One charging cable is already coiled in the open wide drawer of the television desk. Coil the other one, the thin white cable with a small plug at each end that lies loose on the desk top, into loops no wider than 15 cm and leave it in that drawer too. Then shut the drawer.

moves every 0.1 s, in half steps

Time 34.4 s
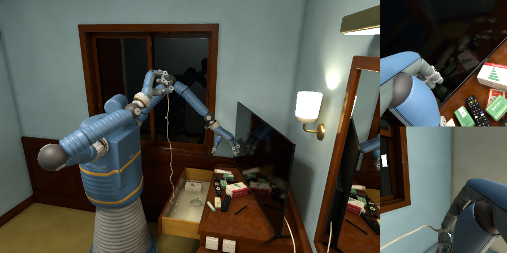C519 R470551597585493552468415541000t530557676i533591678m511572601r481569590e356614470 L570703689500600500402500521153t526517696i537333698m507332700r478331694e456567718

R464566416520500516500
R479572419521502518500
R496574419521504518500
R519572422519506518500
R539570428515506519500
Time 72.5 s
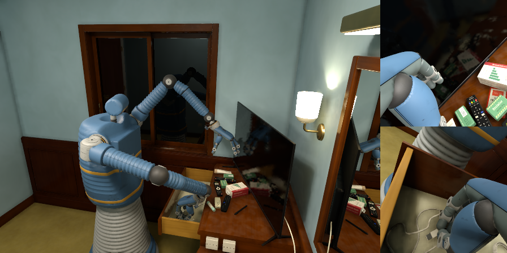C519 R493798606500600502412499548000t530573687i540592694m510591692r482565601e456671543 L570703689500600500402500521153t526517696i537333698m507332700r478331694e456566717

R498496500496400499500t499499502i500495500m500497502
R498496500496400499500t497465511i502520505m501523508r500500507
R500496498496400499500t497464510i502522505m501524507e518500605
R500498498496426499500i502522504
R498500498498460498500t499487502i501515502m500510502r500500502
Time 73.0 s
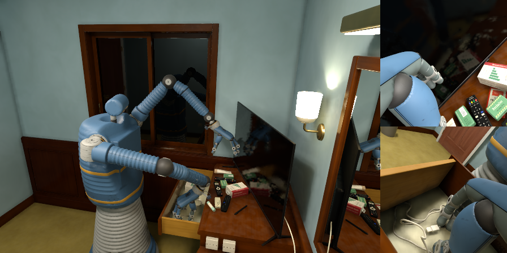C519 R493797607500600501403500476043t527541698i541609699m511610699r482565606e460669563 L570703690500600500402500521153t526517696i537333698m507332700r478331694e456566717

R497498497502524500500t499494500i501510501m500507501
Rt499495500i501507501
Rt500498500i500504500m500504501
R496500501t500501500i500502500
Ri500501500m500501501
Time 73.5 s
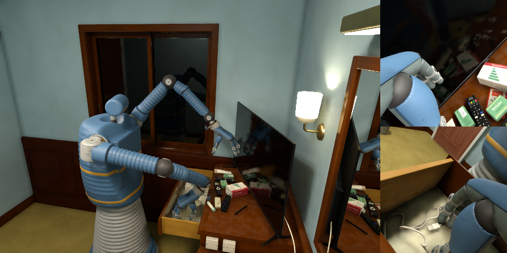C519 R493797606500600502401500486057t526534698i542618700m511616700r482565606e460670560 L570703689500600500402500521153t526517696i537333698m507332700r478331694e456566717

Rt501512498i499494499m500496499r500500498
Rt502525495i498486498m499488497r500500495
Rt503536490i498480496m499482494
Rt499491502i501501501m500501501r500500502
hold
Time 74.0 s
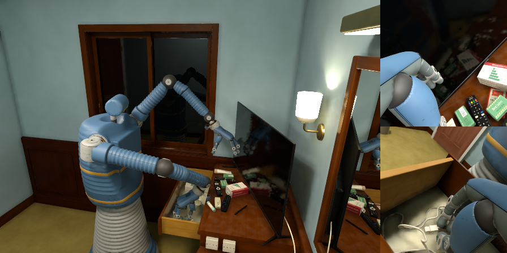C519 R493797607500600502401500486014t528562692i541602698m511602696r482565603e460670560 L570703689500600500402500521153t526517696i537333698m507332700r478331694e456566717

hold
Ri500507501
Rt500496500
Rt500496500i500504500
hold
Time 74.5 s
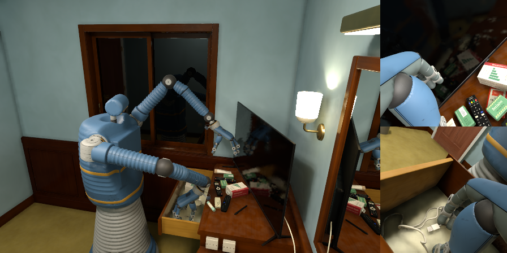C519 R493797607500600502401500486049t526537698i541612700m511612700r482565606e460670560 L570703689500600500402500521153t526517696i537333698m507332700r478331694e456566717

hold
hold
R498498498t501501501i500500501m500497500
R498494498t500505500i500497500m500495500
R498492498i500496500m500495500
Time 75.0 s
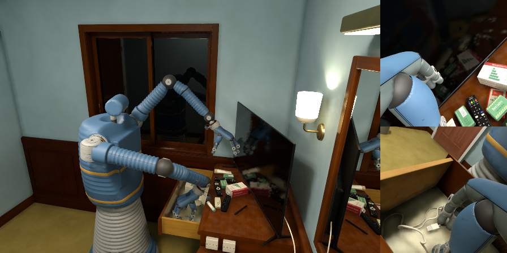C519 R493797607500600502401500486048t526538698i542613700m511610700r482565606e460670560 L570703689500600500402500521153t526517696i537333698m507332700r478331694e456566717

R498488498t500506500i500494500m500496500
R498480498i500495500
R498472498t501507498i500497499m500496498
R498462498t502525493i499488497m499486495r500500496
R496452501t500499500i500499500m500501500r500500501
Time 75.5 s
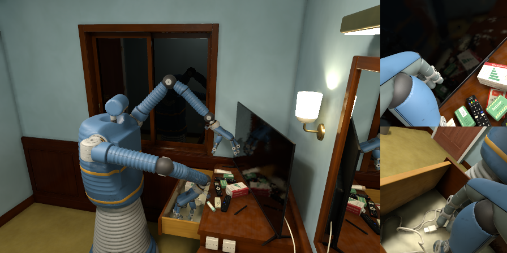C519 R493794607500600502401501486033t527546697i542606699m511604699r482565606e460666558 L570703689500600500402500521153t526517696i537333698m507332700r478331694e456566718

R496438499t499493502
R494426499
R493414497e504460489
R492408500e501458487
R487410499e498458484
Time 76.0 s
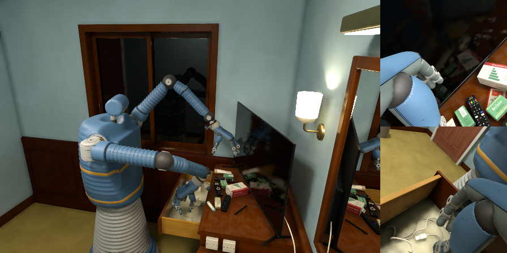C519 R492777607501600502401501486035t526544698i542605699m511606699r482565607e460654553 L570703689500600500402500521153t526517696i537333698m507332700r478331694e456566718

R485416499e499462488
R485434499
R489454498
R494476499
hold
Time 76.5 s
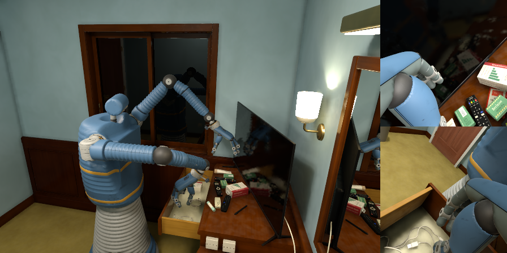C519 R490764607501600502401501486036t526544698i542605699m511606699r482565607e459645549 L570703689500600500402500521153t526517696i537333698m507332700r478331694e456566718

hold
hold
L496494499
hold
hold
hold
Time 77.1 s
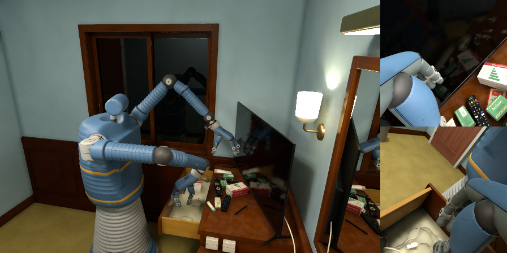C519 R490763607500600502401500486036t526544698i542605699m511606699r482565607e460646549 L570703689500600500402500521153t526517696i537333698m507332700r478331694e456565718

R497496497
hold
hold
R496498499498516500500t500505500i500496500m500496500
R496498499496536499500
R498498498496570499500t500505500i500496500m500496500
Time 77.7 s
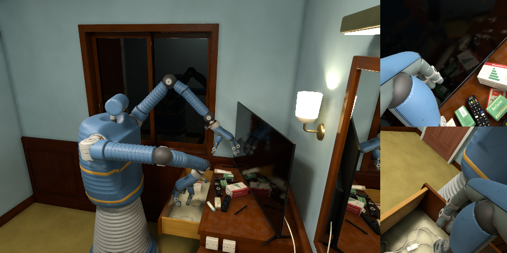C519 R490764607500600500400500500028t526548698i542602699m511603699r482565607e459646548 L570703690500600500402500521153t526517696i537333698m507332700r478331694e456565718

R498498498500600500500t500504500i500496500m500496500
R499496496502620500500t500504500i500496500m500496500e460510386
R499496496504626499500t500504500i500496500m500496500
R498494498506628499500t500504500i500496500m500496500
R498492498506626499500t500504500i500496500m500496500
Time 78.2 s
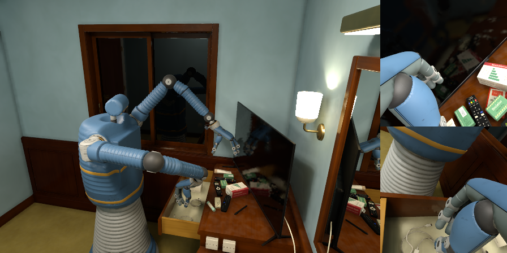C519 R490764607500600497439502579016t527554698i542596700m511597699r482565607e450643525 L570703689500600500402500521153t526517696i537333698m507332700r478331694e456566718

R498492498506620499500t500504500i500495500m500495500
R498492498506612499500t500504500i500495500m500495500
R498492500506604499500t500504500i500495500m500495500
R496494501505596497500t500504500i500495500m500495500
R497494503505592497500t500504500i500495500m500495500
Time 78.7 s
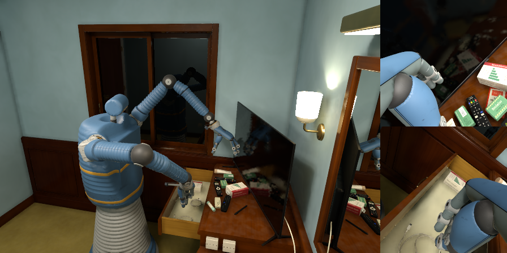C519 R490764607500600499518501598003t527560698i542589700m511589699r482565607e439627511 L570703689500600500402500521153t526517696i537333698m507332700r478331694e456566718

R495494503503588497500t500504500i500495500m500495500
R497494503502588500500t499504500i500496500m500496500
R498494500500588500500t499500500i500499500m500499500
R500496498498592500500t501511497i499494498m500495498r500500498
R499496496496596501500t503528489i497486494m499487493r500500495
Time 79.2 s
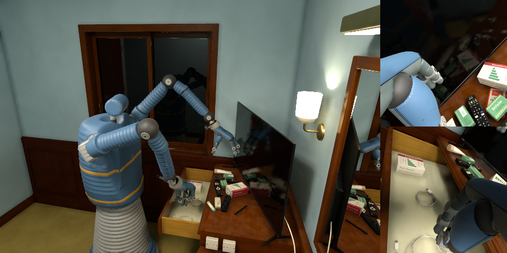C519 R490763608500600503578499563000t527566697i542583699m511584699r482565606e443602536 L570703689500600500402500521153t526517696i537333698m507332700r478331694e456566718

R499498494496598501500t506543480i495479491m498480489
R499498494494596499500t505536483i495482492m498483491r500500495e523468681
R497500495494594499500t503528487i496486494m498487493r500500495
R495498495494590501500t503522490i497489495m498491495r500500495
R495498497496586501500t502515493i499493497m498494497r500501496
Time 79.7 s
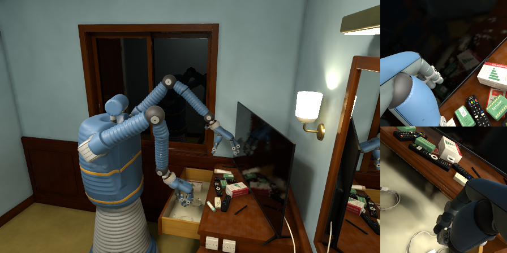C519 R490763607500600502600500493000t526569696i542582699m510582698r482565597e447594571 L570703689500600500402500521153t526517696i537333698m507332700r478331694e456566717

R496498499496582501500t501509496i500496499m499497499r500501496
R498498500496580501500t500502498i500499500m499501500r500501496e500510598 L497496497
R498498502496578501500t499496501i501503501m500504502r500501496e514528534
R496498501498576500500r500501496e531550472
R496500501498584502500r499502499e546578430
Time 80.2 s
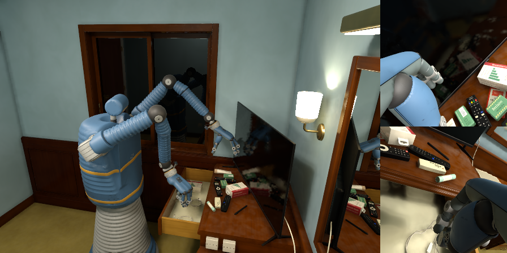C519 R491763607502600500577499436000t526565697i543585700m509585700r482567591e448596586 L570703689500600500402500521153t526517696i537333698m507332700r478331694e456566717

R495500497500600502500t501507498i499497499m500497499r500500503e547590436
R493500497501616504500t503526490i496487495m499487494r500499505
R492500500500624502500t506542480i494479490m499480488r500500502
R495500503502624502500i495480491m499481489r500501497 L496496501
R495500503502624502500t504530485i495484493m501487492
